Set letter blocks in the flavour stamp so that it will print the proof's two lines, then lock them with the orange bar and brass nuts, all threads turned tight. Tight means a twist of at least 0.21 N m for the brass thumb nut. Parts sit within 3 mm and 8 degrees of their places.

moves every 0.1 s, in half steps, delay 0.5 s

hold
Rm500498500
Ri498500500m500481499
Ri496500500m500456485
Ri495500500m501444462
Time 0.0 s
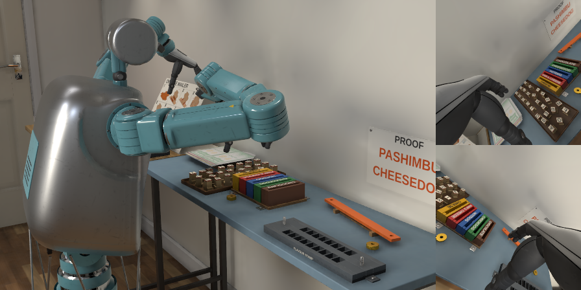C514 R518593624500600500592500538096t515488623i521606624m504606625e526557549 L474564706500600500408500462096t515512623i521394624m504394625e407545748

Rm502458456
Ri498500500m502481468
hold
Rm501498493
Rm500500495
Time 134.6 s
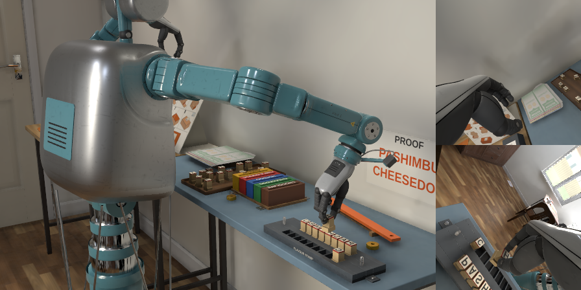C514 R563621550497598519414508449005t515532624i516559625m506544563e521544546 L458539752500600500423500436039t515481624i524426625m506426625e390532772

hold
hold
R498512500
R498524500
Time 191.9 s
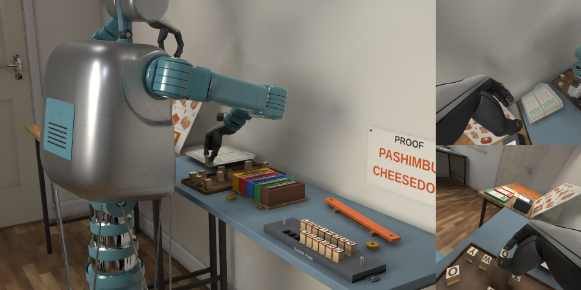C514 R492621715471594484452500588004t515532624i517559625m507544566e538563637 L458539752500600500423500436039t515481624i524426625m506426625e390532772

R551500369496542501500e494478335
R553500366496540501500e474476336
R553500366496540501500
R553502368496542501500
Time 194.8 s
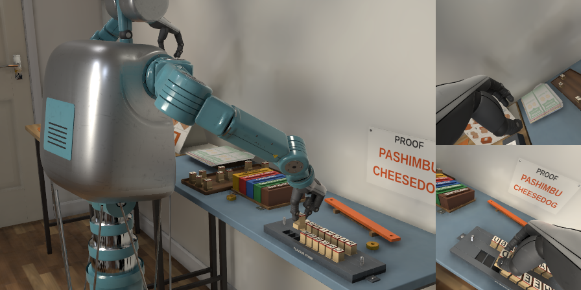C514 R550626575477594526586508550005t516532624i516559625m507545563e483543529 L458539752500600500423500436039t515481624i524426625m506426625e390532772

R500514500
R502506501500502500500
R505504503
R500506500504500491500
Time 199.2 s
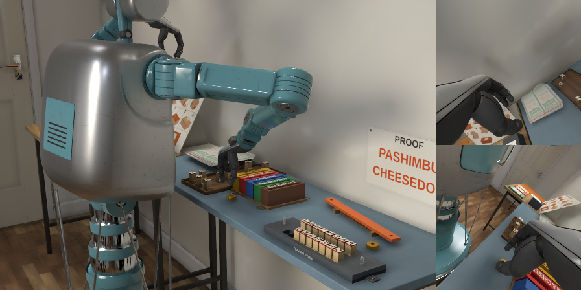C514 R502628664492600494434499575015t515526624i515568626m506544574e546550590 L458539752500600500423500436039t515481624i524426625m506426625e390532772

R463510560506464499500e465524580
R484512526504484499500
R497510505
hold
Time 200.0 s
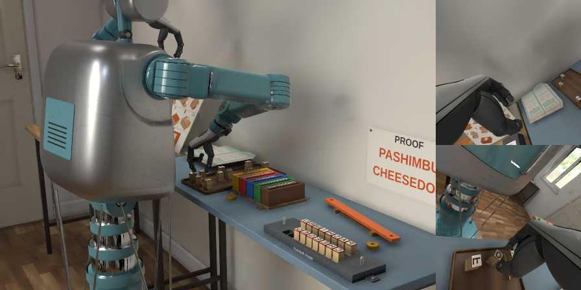C514 R483630697500600500402500518015t515526624i515568626m506544574e539558637 L458539752500600500423500436039t515481624i524426625m506426625e390532772

R492506494
R490518494
R495528497
R498528499
R500520498t500502500i500496500
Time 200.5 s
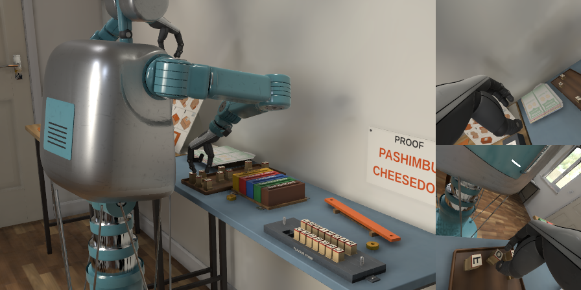C514 R483630697500600500402500519015t515526624i515568626m506544574e539558637 L458539752500600500423500436039t515481624i524426625m506426625e390532772

R500510500t500505500i501493500
R500504500
Rt500504500i501493499
Rt499504500i500493500
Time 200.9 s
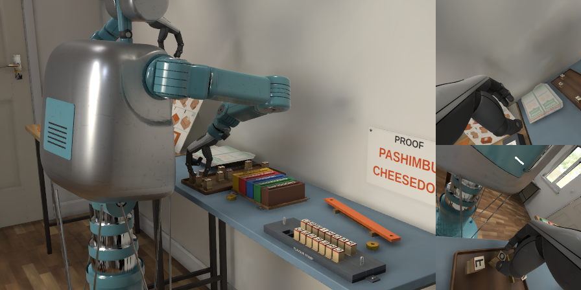C514 R482635696500600500402500519015t515526624i515568626m506544574e538561637 L458539752500600500423500436039t515481624i524426625m506426625e390532772

Rt499500500i500498500
Rt501507498i501493497m500500499
Rt502514495i503486494m500500497
R500498500t502519494i503483493
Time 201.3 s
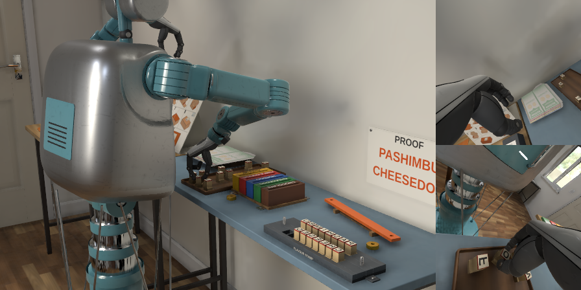C514 R482636696500600500402500519008t516530624i516562626m506544574e538562637 L458539752500600500423500436039t515481624i524426625m506426625e390532772

R500486500m500500497
R500468500i502483494m500500497
R500446498m500500497e511464495
R506432490m500500497e516454488
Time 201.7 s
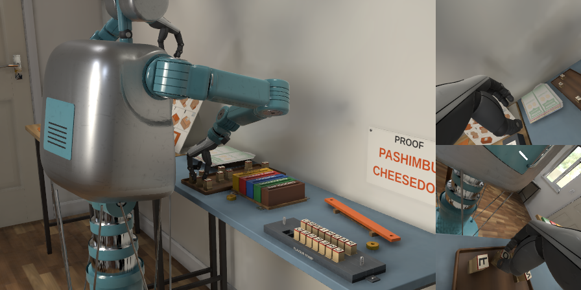C514 R482636696500600500402500519006t515531624i516560625m506544574e538562637 L458539752500600500423500436039t515481624i524426625m506426625e390532772

R523448460500494500500e523464460
R542476424500486500500m500500497e529480430
R556494397500480498500e531488406
R563500383500478498500e526488393
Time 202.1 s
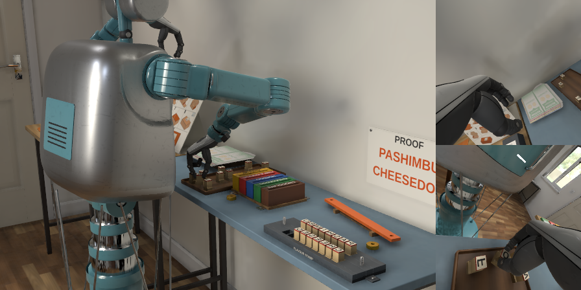C514 R482630696500600500402500519005t515532624i516559625m506544569e539558636 L458539752500600500423500436039t515481624i524426625m506426625e390532772

R568500377498478499500m500500497e518488385
R568500377498478499500e509486383
R568502377497478497500e501486381
R568502377499478496500e489486383
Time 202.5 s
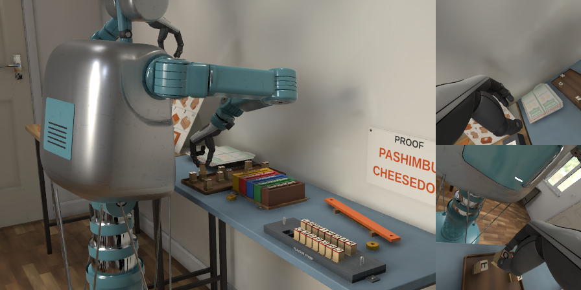C514 R488623685501600501401501512005t515532624i516559625m506544567e545552623 L458539752500600500423500436039t515481624i524426625m506426625e390532772

R568500377499478496500e479486386
R567500375500478498500e470488390
R567502375498478499500e463490396
R568502377497476497500e456490401
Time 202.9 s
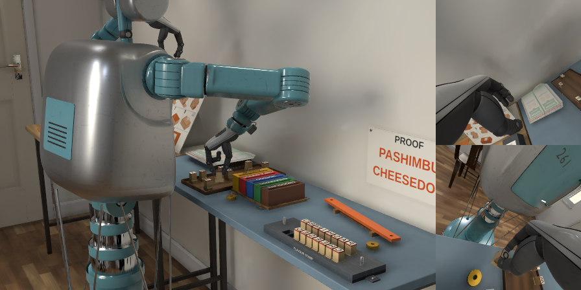C514 R502623660502600501400502497005t515532624i516559625m506544564e547550598 L458539752500600500423500436039t515481624i524426625m506426625e390532772

R568502377499476496500
R569500375499478496500
R569502375497478497500
R570502377497478497500
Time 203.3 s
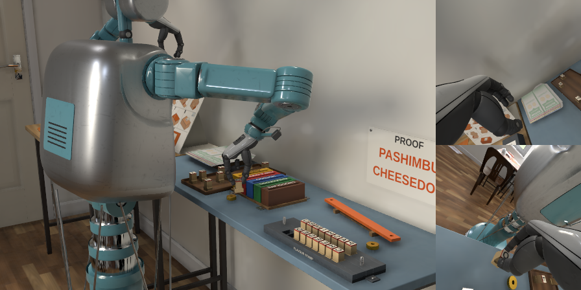C514 R518623631504600502402504480005t515532624i516559625m506544563e542547574 L458539752500600500423500436039t515481624i524426625m506426625e390532772

R568502377499478496500
R563502384499480496500
R548510415500484498500
R529516450498490499500
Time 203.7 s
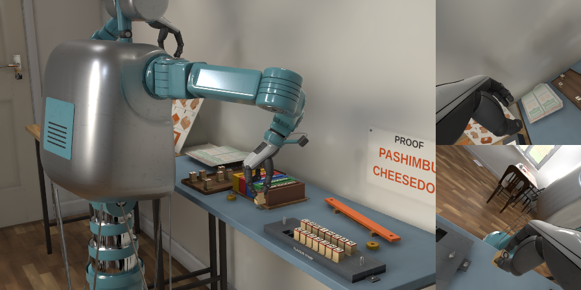C514 R530623609505600503406506466005t515532624i516559625m506544563e530546556 L458539752500600500423500436039t515481624i524426625m506426625e390532772

R513514478
hold
R501502498
hold
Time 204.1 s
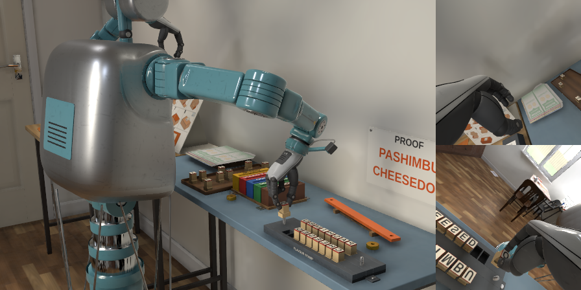C514 R544624583506600505413508452005t515532624i516559625m506544563e522545547 L458539752500600500423500436039t515481624i524426625m506426625e390532772

R500500500
R500506500
R498516500501504498500
R498526500501506498500t503518494m500501499
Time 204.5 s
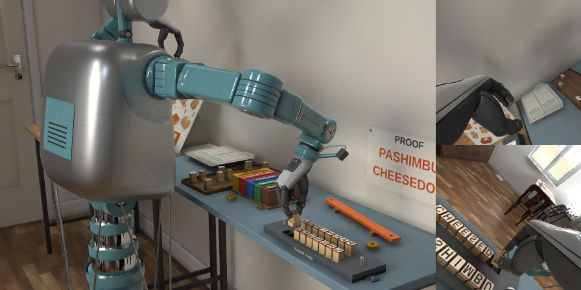C514 R546626580507600504414508450005t515532624i516559625m506544563e522545547 L458539752500600500423500436039t515481624i524426625m506426625e390532772

R498530500
R500526500502502500500
R500518500
R498510499
R495504497
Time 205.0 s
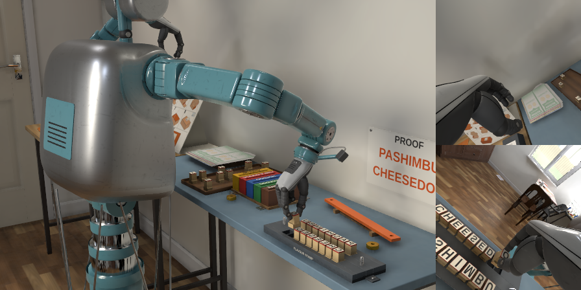C514 R546628580508600504413509452005t515532624i516559625m506544563e522545547 L458539752500600500423500436039t515481624i524426625m506426625e390532772

R498504499497500505500
R505508503491500514500
R507508504490500517500
R505504503
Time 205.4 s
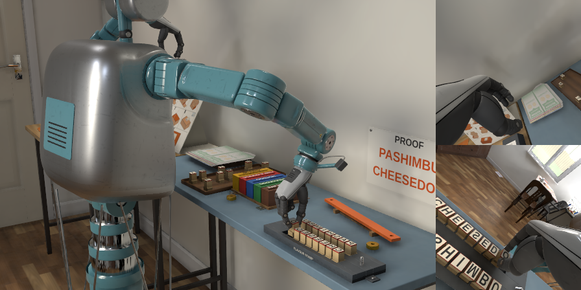C514 R545633580508600505412509453005t516532624i516559625m506545563e523546548 L458539752500600500423500436039t515481624i524426625m506426625e390532772

hold
hold
hold
R500506502499500502500
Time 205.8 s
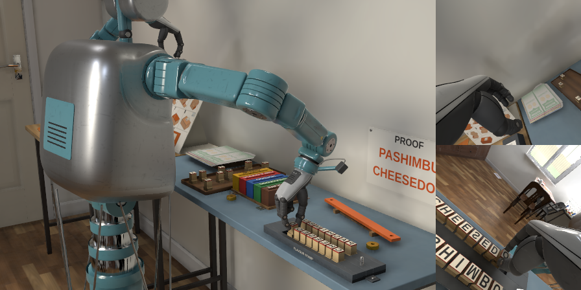C514 R545634581502600501412502453005t516532624i516559625m506545562e527547552 L458539752500600500423500436039t515481624i524426625m506426625e390532772

R502510501497500505500t501513496i502487496
Rt501505499i501496499
Rt500499500i500501500
Rt500498500
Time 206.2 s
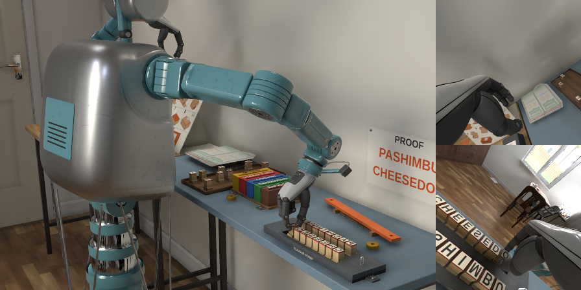C514 R546634581500600500412500453005t516532624i516559625m506545562e528547553 L458539752500600500423500436039t515481624i524426625m506426625e390532772

Rt500498500i500501500
Rt500498500i499502500
Rt500495500i499507500m500500502
hold
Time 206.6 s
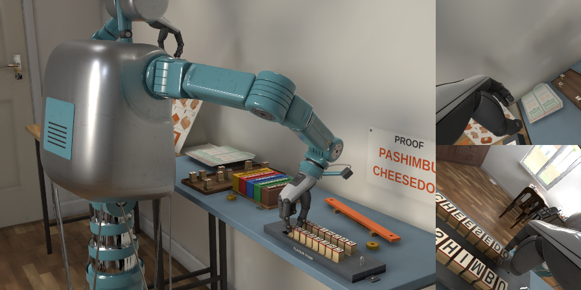C514 R546635581497600499412497453007t516531624i516561626m506545562e529548555 L458539752500600500423500436039t515481624i524426625m506426625e390532772

Rt500498500m500499507
Rm500497506
R500498500m500499507
R500484500m500501504
R500464500m500501504
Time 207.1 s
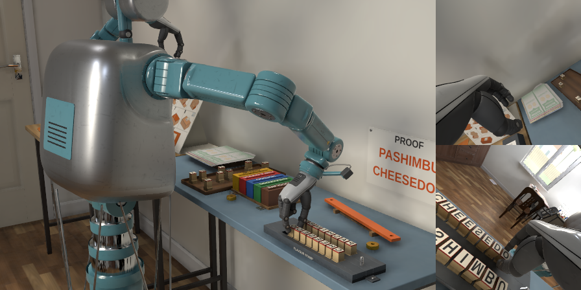C514 R546636581498600499412497453013t516527624i515565626m507545563e529548555 L458539752500600500423500436039t515481624i524426625m506426625e390532772

R499446506500502500500
R499438523502506500500
R500458560502518501500
R499484599502528501500
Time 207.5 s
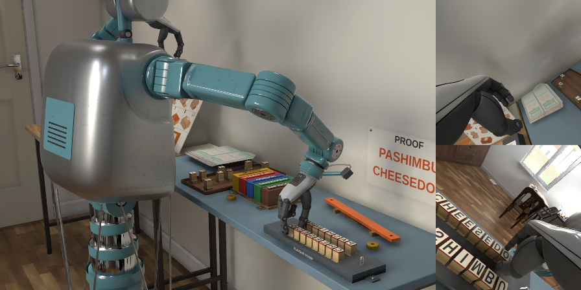C514 R546635581498600499412497453015t516526624i515569626m507543571e529548554 L458539752500600500423500436039t515481624i524426625m506426625e390532772

R498500624504536501500e551498560
R498502630504538501500
R498500632504538501500
R496502632506538501500
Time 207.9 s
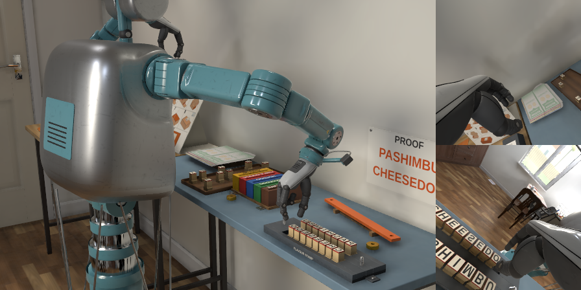C514 R546624586498600500409498458015t516526624i515569626m507544574e528546553 L458539752500600500423500436039t515481624i524426625m506426625e390532772

R496502632506540501500
R498502632506540499500
R499502634506538499500e527504570
R497502634506538499500e523502573
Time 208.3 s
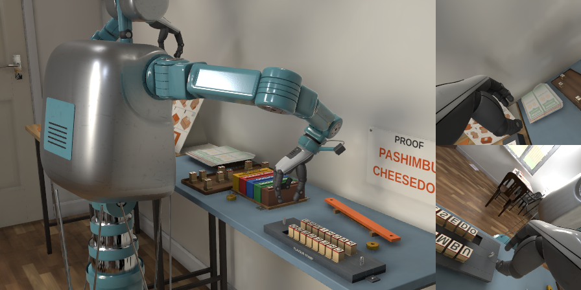C514 R545623610497600502402498480015t516526624i515569626m507544574e538546566 L458539752500600500423500436039t515481624i524426625m506426625e390532772

R497502634505540497500e519504572
R496502632507540496500e515508573
R499502634507538496500e512508575
R499502634505538497500e507508581
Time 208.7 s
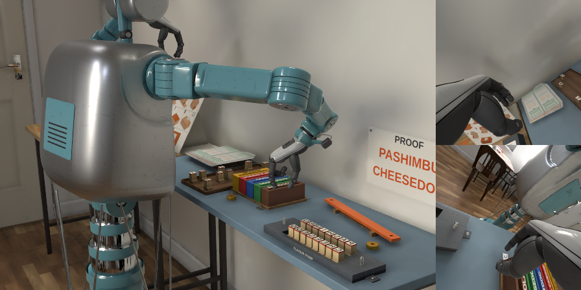C514 R544624637499600506400498507015t516526624i515569626m507544574e544547581 L458539752500600500423500436039t515481624i524426625m506426625e390532772

R497502634505540497500e503506583
R497502634505540497500e498504587
R499502634505538495500e490504591
R499502634505538495500e484502596
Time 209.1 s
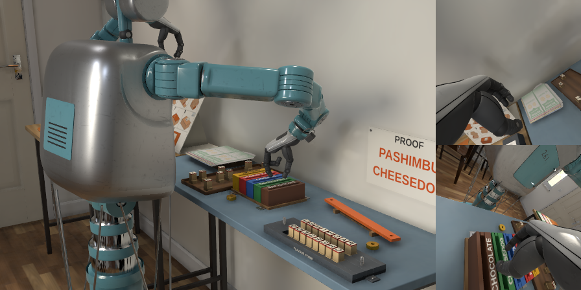C514 R544624669503600509407499537015t516526624i515569626m507544574e547548597 L458539752500600500423500436039t515481624i524426625m506426625e390532772

R497502634505538495500e476500600
R498504632505538495500
R500512623503536493500
R498520605503532493500
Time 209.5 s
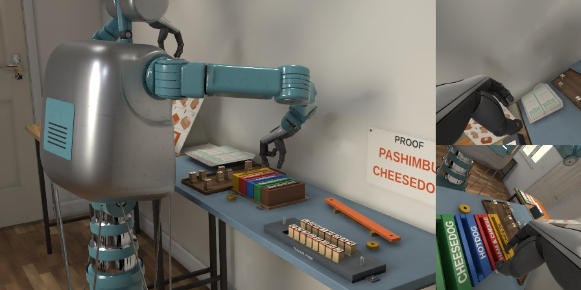C514 R543624693506599510419499559015t516526624i515569626m507544574e547550615 L458539752500600500423500436039t515481624i524426625m506426625e390532772

R499528566503520495500
R502530528
R505522505501502498500
hold
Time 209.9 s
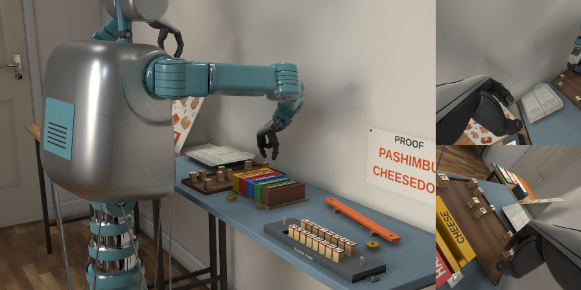C514 R542625721511599510438500578015t516526624i515569626m507544574e540551637 L458539752500600500423500436039t515481624i524426625m506426625e390532772

hold
hold
hold
R494502501
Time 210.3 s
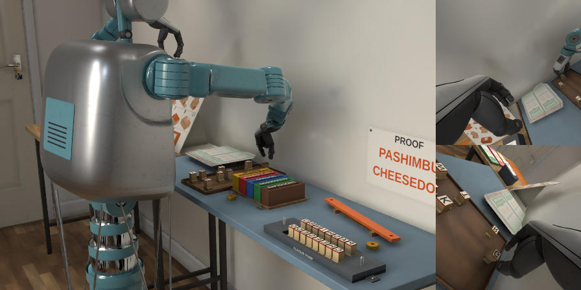C514 R542630732515599509448500585015t516526624i515569626m507544574e535555645 L458539752500600500423500436039t515481624i524426625m506426625e390532772

R489506505
R489518505
R494530501
R498530500
R500522500t499502500i500495499
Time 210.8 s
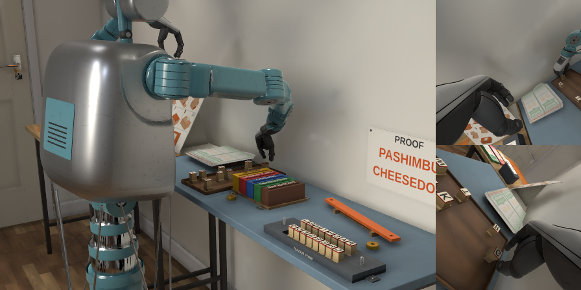C514 R542630732515598509448500585015t516526624i515569626m507544574e535555645 L458539752500600500423500436039t515481624i524426625m506426625e390532772

Rt500504500i501493499
R500504500t500504500
Rt500504500i500496500e499492504
Rt500504500i500497500
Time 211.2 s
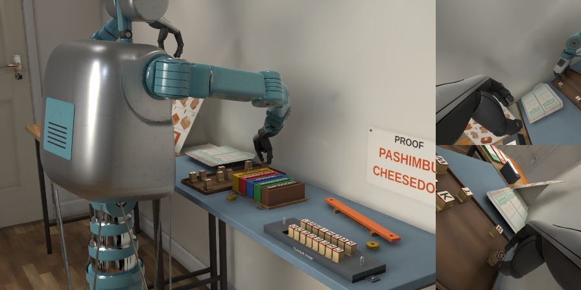C514 R540635733515598509448500585015t516526624i515569626m507544574e534559646 L458539752500600500423500436039t515481624i524426625m506426625e390532772

Ri500497500
hold
Rt501509497i502491497m500500498
Rt501515495i502485495m500500497
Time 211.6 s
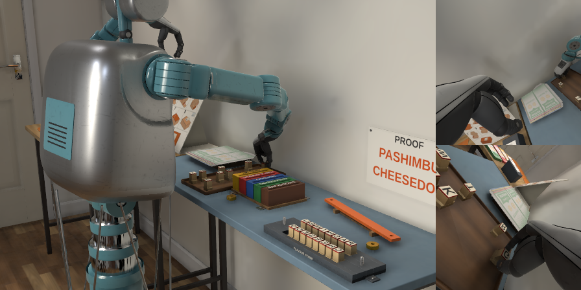C514 R540637733515598509448500585008t515530624i516562625m507544574e533560647 L458539752500600500423500436039t515481624i524426625m506426625e390532772

Rt502517494i503483494m500500497
R500496500t501517494i503483494m500500497
R500484500m500500497
R500468500m500500497
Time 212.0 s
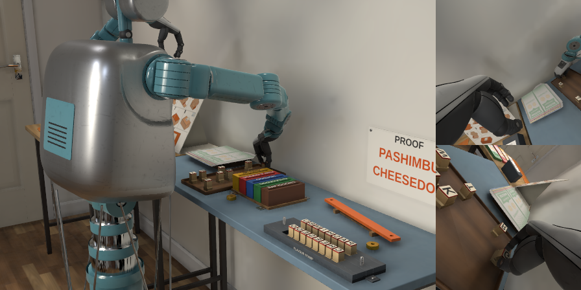C514 R540637733515598509448500585006t515531625i515561626m507544574e533559647 L458539752500600500423500436039t515481624i524426625m506426625e390532772

R500442500m500500497
R499424496
R501432479500494500500m500500497
R502454454498486500500
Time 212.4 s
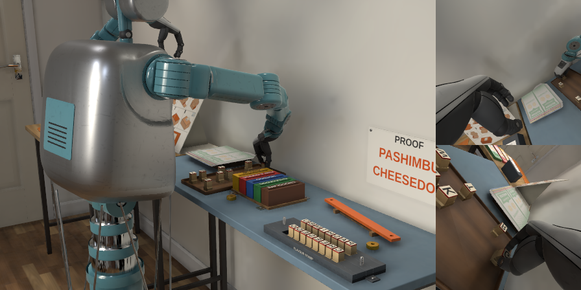C514 R540636733515598509448500585004t516533624i516560625m507544570e533558647 L458539752500600500423500436039t515481624i524426625m506426625e390532772

R503476415498474500500t502516495m500500497e538474425
R503492382498466500500e542484400
R503500364498460500500e537494387
R503500362498458499500m500501499e527500387
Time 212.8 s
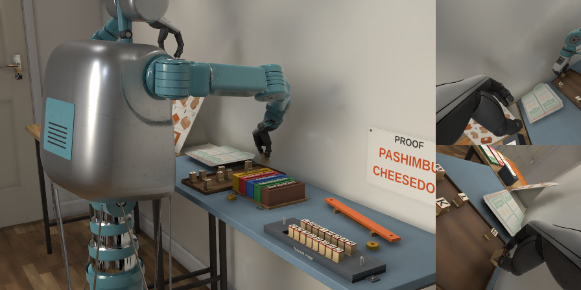C514 R540624732516598509447500585004t515533624i516560625m507544567e538549643 L458539752500600500423500436039t515481624i524426625m506426625e390532772

R503500362498458499500e518502391
R503502362498458499500e509502391
R503502362498458500500e501500397
R503502362498458500500e493500401
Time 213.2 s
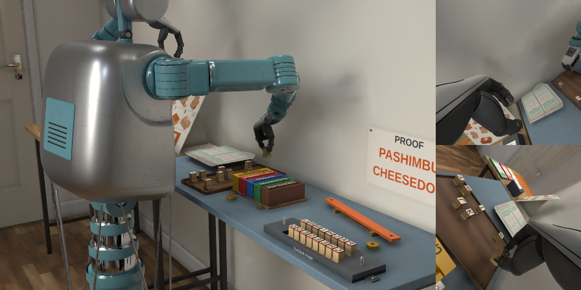C514 R541619713514598511432501573004t515533624i516560625m507544564e546545624 L458539752500600500423500436039t515481624i524426625m506426625e390532772

R503502362498456499500e488498404
R504502359498456499500e482498408
R504500361498458499500e475498409
R503500362498458499500e469498413
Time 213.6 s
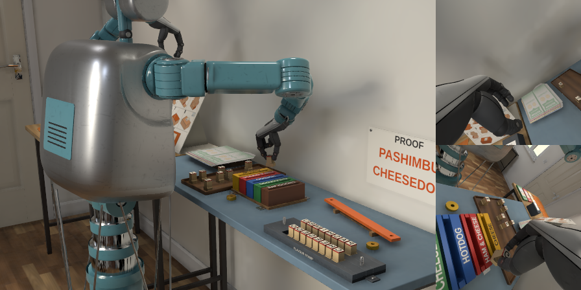C514 R541619681511598515412503547005t515533624i517560625m507545563e548545601 L458539752500600500423500436039t515481624i524426625m506426625e390532772

R502502360498458499500e467496419
R504504361498458499500
R504502361498458499500t503517495
R504502359498458499500
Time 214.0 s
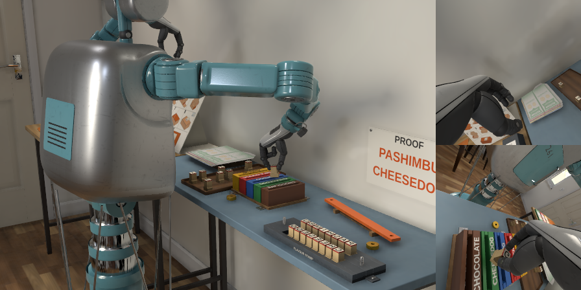C514 R542619656508598517402504521005t515533624i517560625m507545563e544544581 L458539752500600500423500436039t515481624i524426625m506426625e390532772

R504502359498458499500
R505502363498458499500
R502500370500460498500
R502502385500464498500
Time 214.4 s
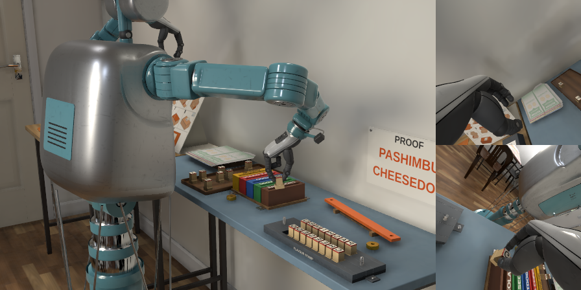C514 R542619624504598519401506488005t516533624i516560625m507545563e536544563 L458539752500600500423500436039t515481624i524426625m506426625e390532772

R503516423498476499500
R502530463
R501532487
R501526496
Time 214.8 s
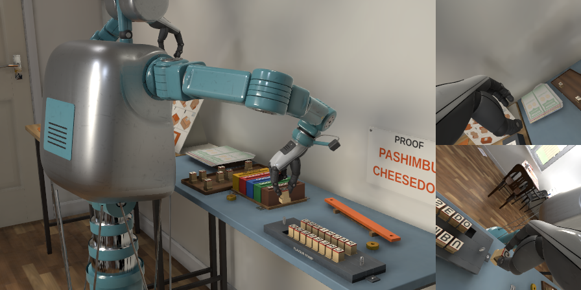C514 R543619599500598520407508463005t516533624i516560625m507545563e523546549 L458539752500600500423500436039t515481624i524426625m506426625e390532772

R502516500
hold
hold
hold
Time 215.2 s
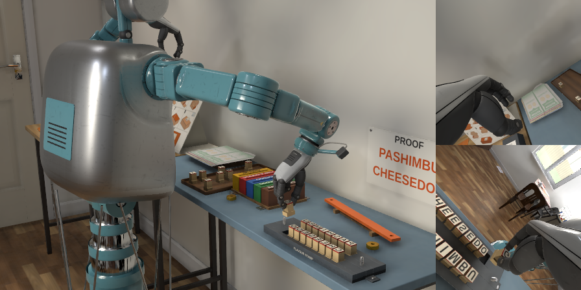C514 R543623586498598519413508451005t516533624i516560625m507545563e520546546 L458539752500600500423500436039t515481624i524426625m506426625e390532772

R498510500
R497522503
R497528503
R499528502
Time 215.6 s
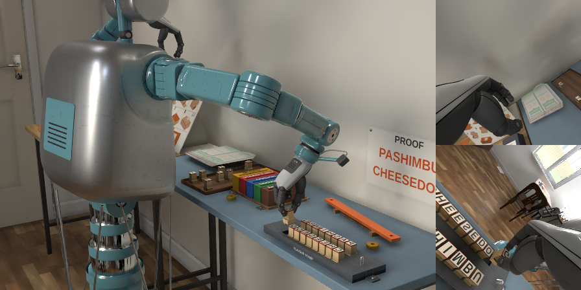C514 R543626585498598519413508451005t516533624i516560625m507545563e521546546 L458539752500600500423500436039t515481624i524426625m506426625e390532772

R500520500
R500514498
R498506499
R496504499
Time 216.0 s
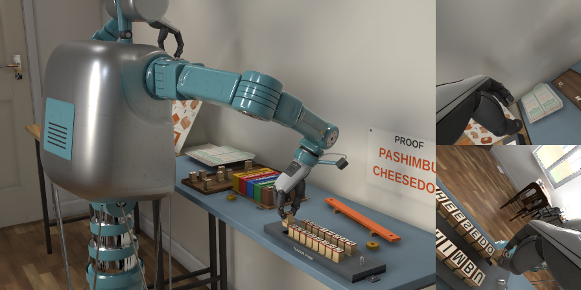C514 R542630586498598519413508451005t516533624i516560625m507545563e522546547 L458539752500600500423500436039t515481624i524426625m506426625e391532772

R500506502496500509500
R507508504492500516500
R507506504491500514500
hold
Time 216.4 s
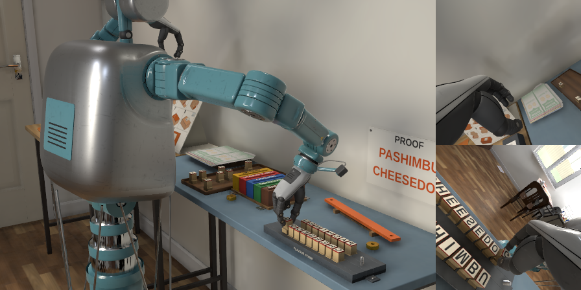C514 R542633586498598519413508451005t516533624i516560625m507545563e523546548 L458539752500600500423500436039t515481624i524426625m506426625e391532772

hold
hold
R500500500
R500502500
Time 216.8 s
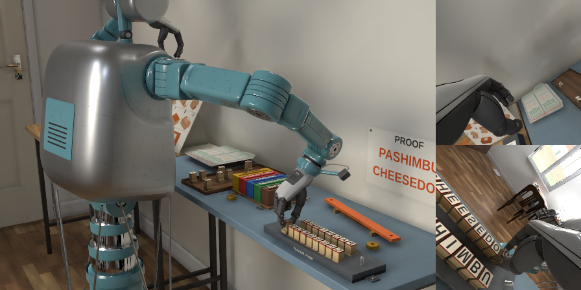C514 R543634586490598515413499451005t516533624i516560625m507545563e528547553 L458539752500600500423500436039t515481624i524426625m506426625e390532772

R502508500499500502500
R502508501497500505500t501509497i501491497
Rt500499500i500499500
R500502500i500501500
Rt500499500i500502500
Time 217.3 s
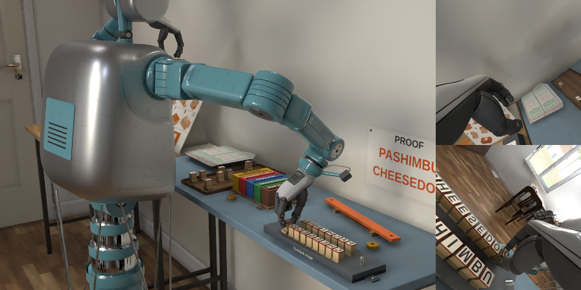C514 R543634586490598514413498451005t516533624i516560625m507545563e528547553 L458539752500600500423500436039t515481624i524426625m506426625e390532772

Rt500499500i500502500
Rt500498500i500502500
Rt500495500i500505500m500499504
Rt499495500i499504500m500499506
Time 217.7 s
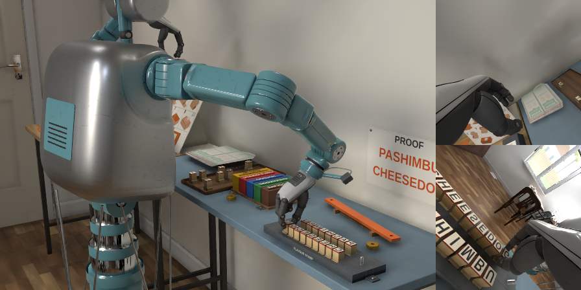C514 R543635586488598513413496451007t516531624i516561626m507545563e530548555 L458539752500600500423500436039t515481624i524426625m506426625e391532772

hold
Ri499501500m499500506
R500492500m499500502 L502508500
R500480500m500500502 L504522499500502500500e485498497
